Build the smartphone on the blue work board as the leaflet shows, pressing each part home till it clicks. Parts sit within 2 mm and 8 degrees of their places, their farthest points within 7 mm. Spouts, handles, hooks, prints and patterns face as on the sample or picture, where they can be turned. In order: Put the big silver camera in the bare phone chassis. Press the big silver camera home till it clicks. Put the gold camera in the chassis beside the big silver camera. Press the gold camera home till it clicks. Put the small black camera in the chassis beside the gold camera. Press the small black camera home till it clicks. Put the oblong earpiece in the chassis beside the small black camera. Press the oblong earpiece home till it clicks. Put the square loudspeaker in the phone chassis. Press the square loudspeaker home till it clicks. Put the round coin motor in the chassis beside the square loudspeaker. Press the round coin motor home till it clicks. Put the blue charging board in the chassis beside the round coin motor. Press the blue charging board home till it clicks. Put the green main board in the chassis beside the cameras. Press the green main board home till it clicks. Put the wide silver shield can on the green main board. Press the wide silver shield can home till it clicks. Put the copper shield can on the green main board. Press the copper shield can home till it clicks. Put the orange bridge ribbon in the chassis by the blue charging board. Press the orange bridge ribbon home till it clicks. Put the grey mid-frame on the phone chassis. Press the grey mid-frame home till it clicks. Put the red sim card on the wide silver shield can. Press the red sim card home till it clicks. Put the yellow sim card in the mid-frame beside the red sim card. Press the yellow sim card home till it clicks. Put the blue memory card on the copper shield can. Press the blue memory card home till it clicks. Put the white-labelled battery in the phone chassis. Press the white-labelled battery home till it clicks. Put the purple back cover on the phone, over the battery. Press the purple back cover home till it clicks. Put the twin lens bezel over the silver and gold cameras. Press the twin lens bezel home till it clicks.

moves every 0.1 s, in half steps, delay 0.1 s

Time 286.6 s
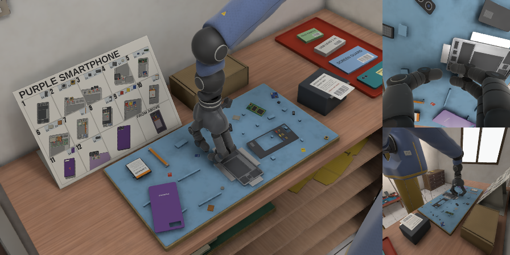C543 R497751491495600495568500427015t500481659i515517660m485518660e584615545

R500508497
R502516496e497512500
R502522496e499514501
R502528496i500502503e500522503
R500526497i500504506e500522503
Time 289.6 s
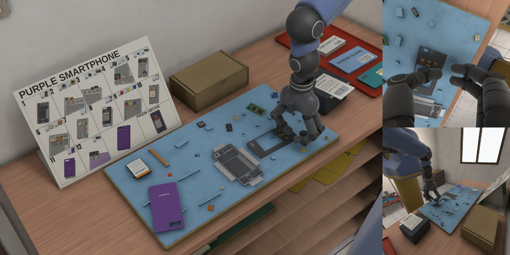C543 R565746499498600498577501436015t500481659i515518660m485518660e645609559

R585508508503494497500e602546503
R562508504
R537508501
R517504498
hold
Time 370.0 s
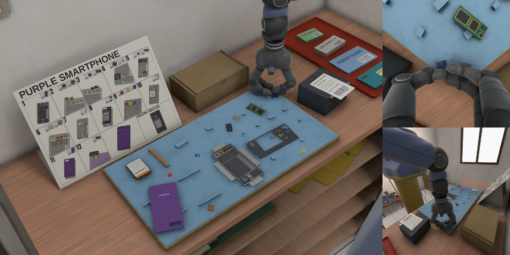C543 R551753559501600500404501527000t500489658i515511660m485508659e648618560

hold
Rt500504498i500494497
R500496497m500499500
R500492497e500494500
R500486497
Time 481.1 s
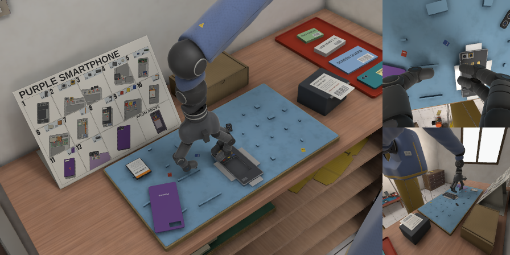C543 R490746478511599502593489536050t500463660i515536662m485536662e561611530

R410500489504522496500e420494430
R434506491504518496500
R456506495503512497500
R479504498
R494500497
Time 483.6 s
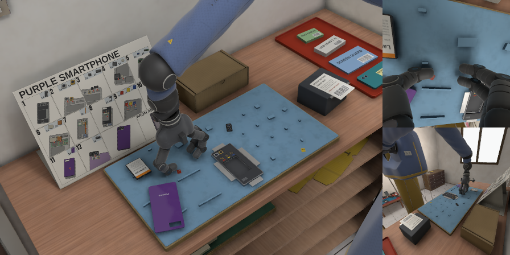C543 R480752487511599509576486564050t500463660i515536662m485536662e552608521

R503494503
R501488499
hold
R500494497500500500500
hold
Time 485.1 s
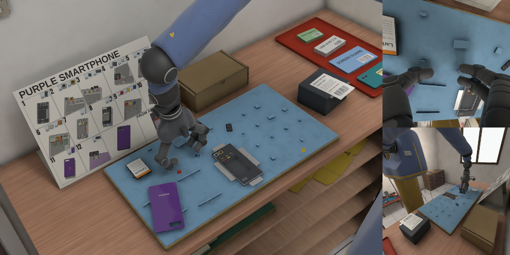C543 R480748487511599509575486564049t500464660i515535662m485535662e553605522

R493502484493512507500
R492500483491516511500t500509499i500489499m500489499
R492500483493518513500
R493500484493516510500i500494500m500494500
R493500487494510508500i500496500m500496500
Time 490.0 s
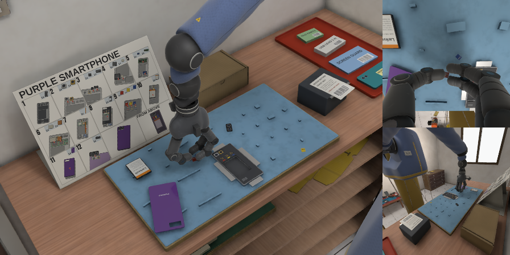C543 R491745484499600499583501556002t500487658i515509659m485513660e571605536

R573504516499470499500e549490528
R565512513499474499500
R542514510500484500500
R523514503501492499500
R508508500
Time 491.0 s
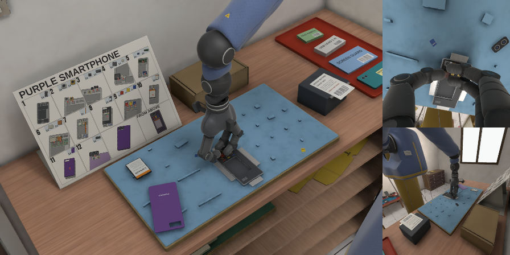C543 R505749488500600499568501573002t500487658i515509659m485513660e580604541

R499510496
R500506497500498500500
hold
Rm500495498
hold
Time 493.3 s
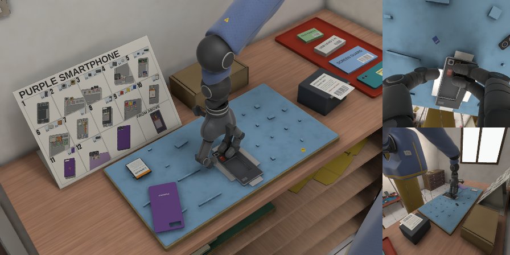C543 R505750483500600499574501567026t500475659i515523660m485524660e578607541

R498498480500516500500
R497500491
hold
R500502497
R501504499
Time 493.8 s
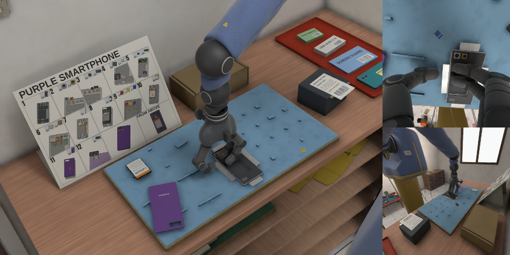C543 R504751480500600498580501560027t500475659i515524660m485524660e577609540

R501506499
R501508499
R501512499
R501524499i500502502e492518497
R501536499i500502504
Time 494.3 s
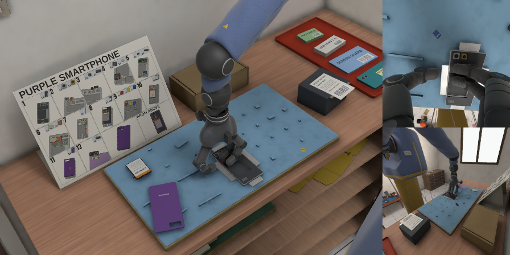C543 R505753481500600499580501559026t500475659i515522656m485524660e576609540

R500534497i500504507
R499528496i500505510
R497508494i500506511
R496486493i500506512
R496478493i500506511
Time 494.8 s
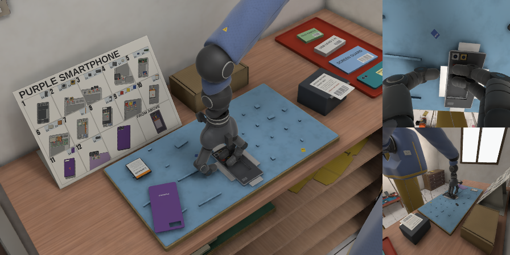C543 R505752480500600500580500559026t500475659i515522657m485524660e575608539

R499478496497500500500i500505507
R501484499
Ri500499498
Ri500497495
Ri500497495
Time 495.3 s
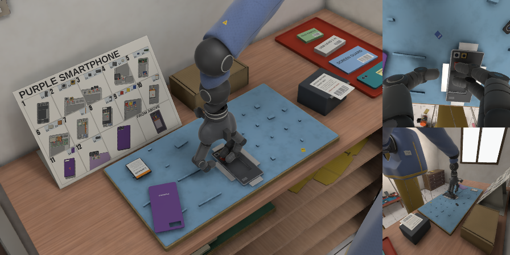C543 R504749480500600499580501559028t500475659i515526664m485524660e577607540

Ri500498497
R500494497
R500490497
R500488497
R500488497
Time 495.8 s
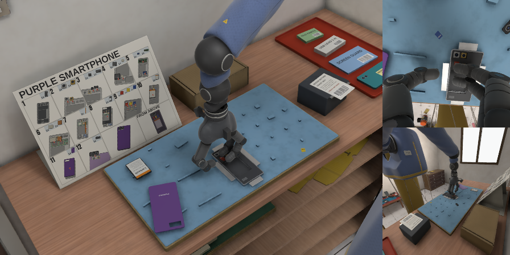C543 R504748480500600499580501559027t500475659i515524660m485524660e577606540

R500492497
hold
R500498497
hold
R503498497t500504500i500495500m500496500
R521494499500508500500m500495500
R545490504500516500500t500504500i500495500m500495500
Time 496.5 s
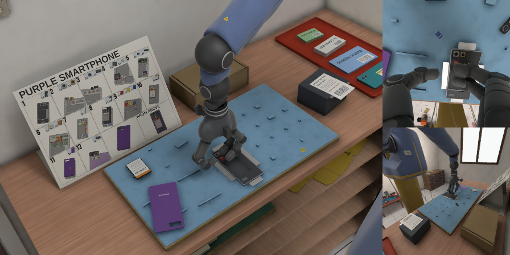C543 R505747480500600499581501559023t500476659i515522660m485522660e579605541

R570490510500526500500t500499500i500499500m500499500e557498528
R589492512500532500500t500503498i500496498m500497498e574496534
R594496512500536500500t500502500i500499500m500499500
R594498512500536500500t500503499i500497499m500497499
R594498512500536497500t500506497i500494498m500494498
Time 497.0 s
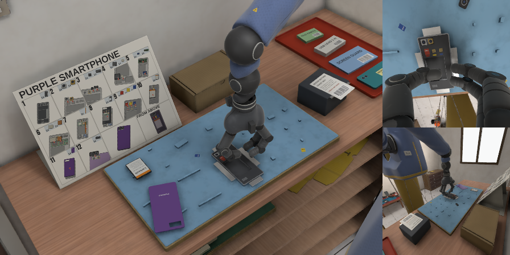C543 R527745484499600499594501534015t500480658i515517660m485518659e599605550

R594500512500536497500t500500501i500501500m500500501e583506529
R594502512501534499500m500502501e587506528
R594504512501534499500e590512525
R590508511499534499500e587514519
R579510511499530499500
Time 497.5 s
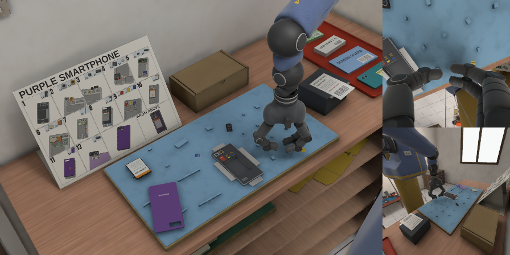C543 R554746488499600499600501500015t500481659i515518659m485518660e623607557

R556510507501520499500
R535512502501512499500
R516508499500506497500
hold
hold
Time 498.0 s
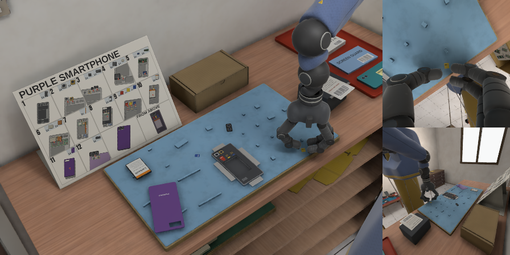C543 R565749490500600499599500485015t500481659i515518660m485518660e631610559

hold
R500506497
R502516496
R500518497
R499514499
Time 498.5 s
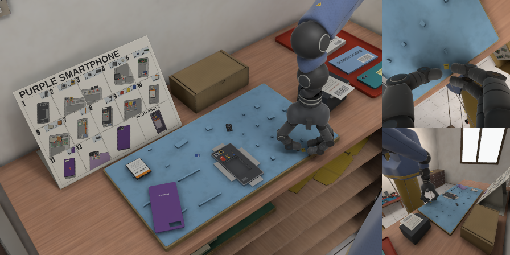C543 R566751490500600499599500486015t500481659i515518660m485518660e630612559

R497508497
R499504496
hold
hold
R500496497t500498500i500501500m500501500
R500488497i500501501
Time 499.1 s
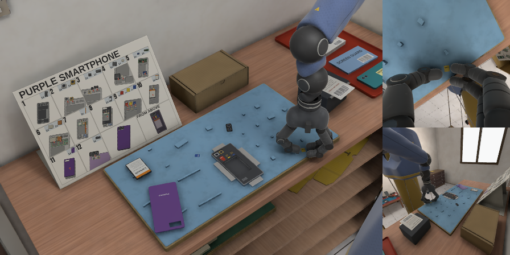C543 R565753490500600499599500486015t500481658i515518659m485518660e629614559

R500478497
R500472497500502500500
R501472499500514500500e520480501
R503472500500530500500t500501500e517480498
R504478502500550500500e518488499
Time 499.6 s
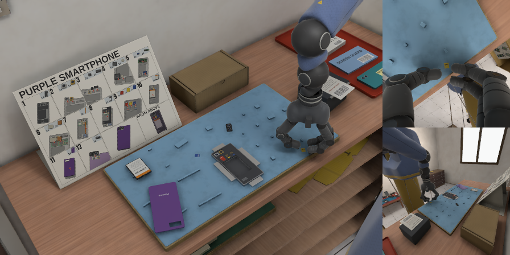C543 R565748490500600499597500478017t500479658i515519660m485519660e632609558

R503484503500566500500e520496501
R503492506500572500500e517504500
R503498506501572499500e514510503
R504506504501570499500
R503512503500562500500e515516505
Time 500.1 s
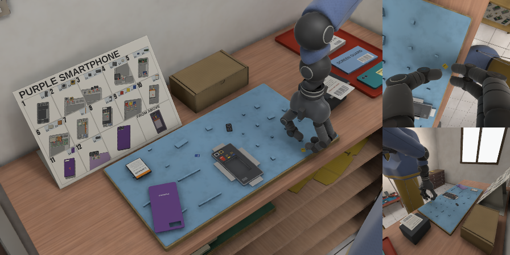C543 R566746492500600500565500424016t500480658i515519660m485519660e635610559

R501512501500542500500
R501512499500522500500
R500508497500508500500
hold
hold
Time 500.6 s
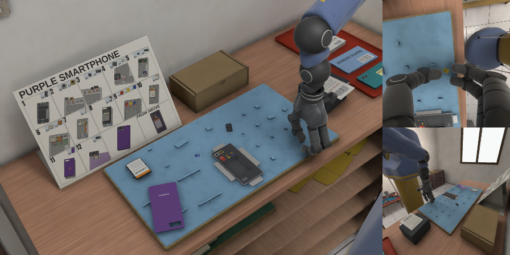C543 R567749493500600499541500409016t500480658i515519660m485519660e635612559

R500508497
R500516497
R500516497
R500514497
R500510497
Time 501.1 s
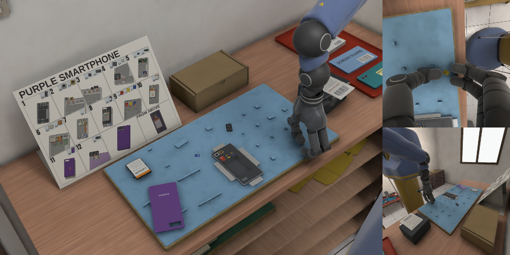C543 R567752493500600499541500409016t500480658i515519660m485519660e634615560

R500504497
hold
hold
R499496499
R499488499t500499500
R500478497
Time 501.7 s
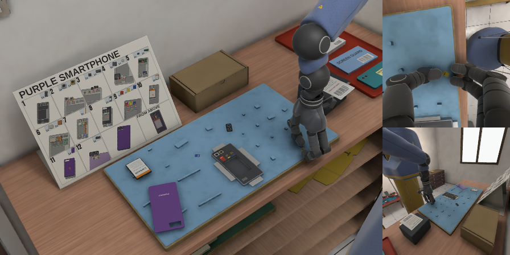C543 R567753493500600499541499409016t500480658i515519660m485519660e634615560

R502474496
R500482497
Re504494499
hold
hold
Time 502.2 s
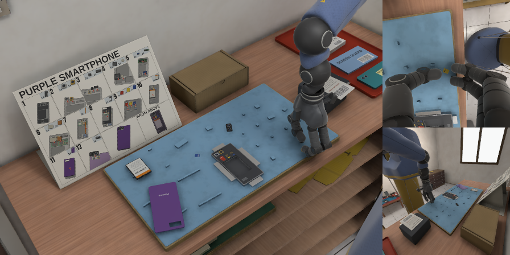C543 R567749493500600499541500409017t500479658i515519660m485519660e635612559

R500488497501516501500t500503500i500497499m500497500
R500480494501534501500t500503498m500498499
R499480493500554500500t500503500i500498500m500498500e504492499
R497484494500572500500t500503499i500497499m500498499e501494499
R497490494500580500500t500501501i500499500m500499501e503500500
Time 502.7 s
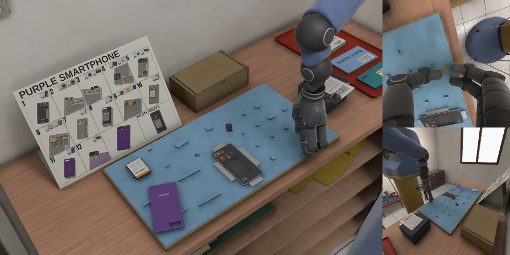C543 R567746492499600500510500401012t500482658i515516660m485517659e635610559

R499494496500582500500t500502499i500497499m500498499e501504499
R499496496500582500500t500499501i500501501m500500501
R499496496500582500500
R500500494500582500500e500508500
R499504493500580500500
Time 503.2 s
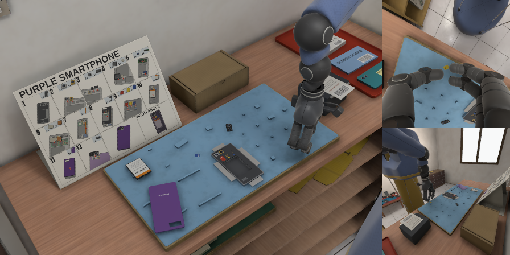C543 R566745492500600501436500423011t500483658i515516660m485516660e634611559

R497506494500576500500
R499508496500568500500e506514503
R500510497500550500500e504512502
R499512496500530500500e506516503
R499508496500514500500e504512502
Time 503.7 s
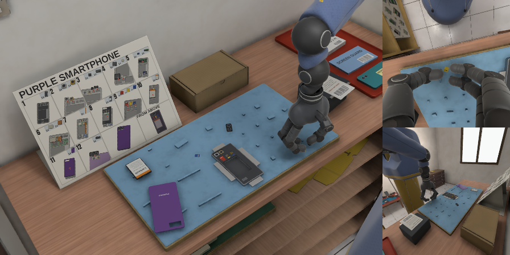C543 R566748491501600500404501473011t500482658i515516660m485516660e632614559

hold
hold
R500506497
R500516500
R500518500
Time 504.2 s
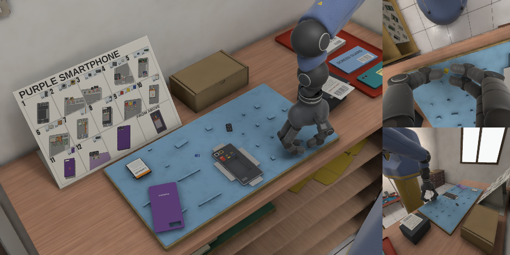C543 R566750491501600500403501477011t500482658i515516660m485516660e632616559

R499512499
R500508497
R500504497
R500502497
hold
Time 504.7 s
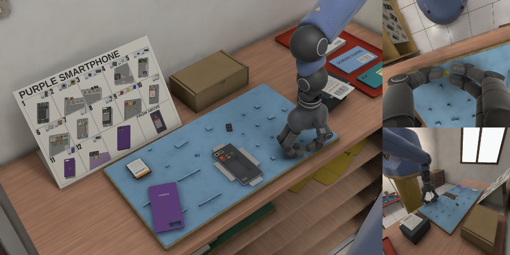C543 R566753491501600500403501477011t500482658i515516660m485516660e632618560

hold
R500500497t500505500i500495500m500495500
hold
Rt500505500m500495500
Rt500499500i500496500m500500501
Ri500496500
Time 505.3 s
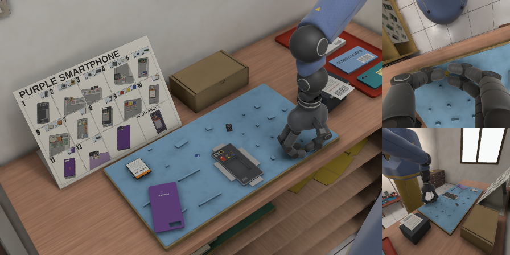C543 R566753491501600500403501477003t500486659i515511660m485513660e632618560

Rt500500499i500501500m500499499
Rt500503499i500500499m500497499
Ri500500499
hold
hold
R500494497
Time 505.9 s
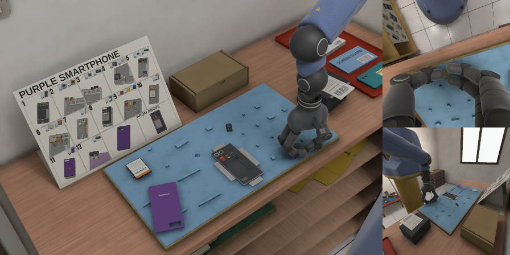C543 R566753491501600500403501477002t500486658i515509659m485513660e632618560

R500488497
R500482497
R497476497500498500500
R476470495500492500500
R451470494500486500500e462474492
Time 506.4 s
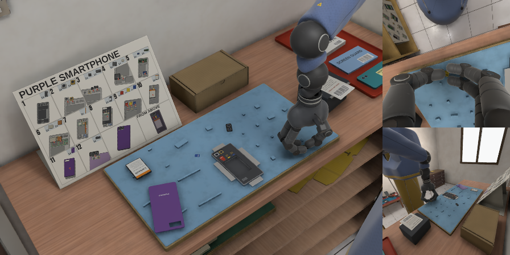C543 R564748491500600500403500474002t500486658i515509659m485513661e631615559

R422476494500478500500e439476489
R401482492500472500500i500499500m500496498e421484484
R394488493500468500500e414492479
R394492493500468500500e416496478
R396498492500468500500e421500478
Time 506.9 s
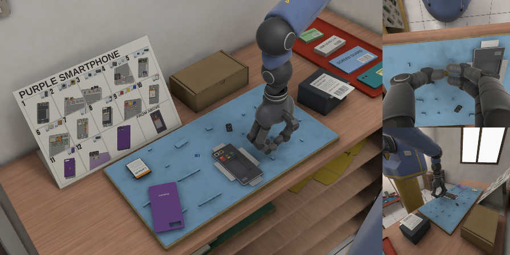C543 R538745489501600500414501450002t500486658i515508659m485513661e608610554

R397500493501470501500e420502474
R403504493501472501500e426506474
R412508492500474503500e440508477
R438514493500480503500
R463512496501488501500
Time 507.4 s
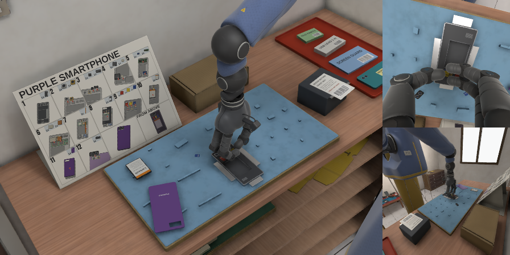C543 R513747488501600500429501429002t500486659i515508659m485513661e588611546

R484506498
hold
R501498499
hold
R500500497
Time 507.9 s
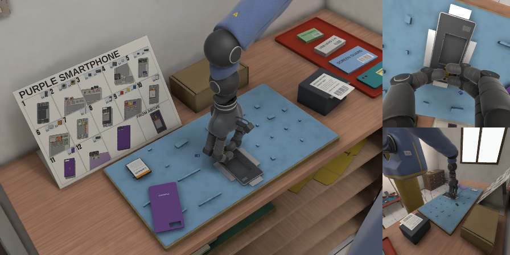C543 R511748488501600500431501428002t500486659i515508659m485513661e586612546

R501506499
R503510500
R500508500
R499506499
hold
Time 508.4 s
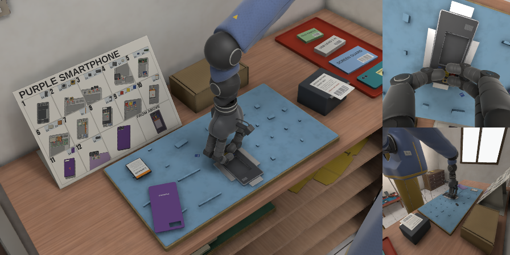C543 R511751488501600500431501428001t500487658i515508659m485512660e586613546

hold
Rt500502499
Ri500499500m500499500
hold
Rt500501500m500499500
hold
Rt500499500i500501500m500501500
Rt500496501i500505501m500504501
Rt500493501i500509501m500508501
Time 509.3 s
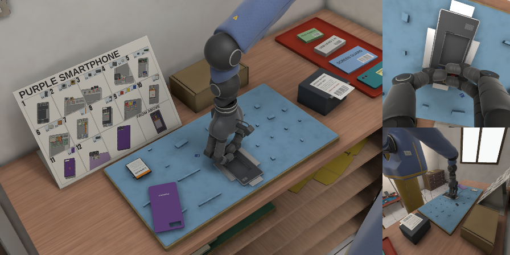C543 R511751488500600500431501428000t500489657i515509659m485509659e586613546

Rt500493501i500508501
Rt500495501
Rm500502500
hold
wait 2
R500494497t500495500i500506500m500506500
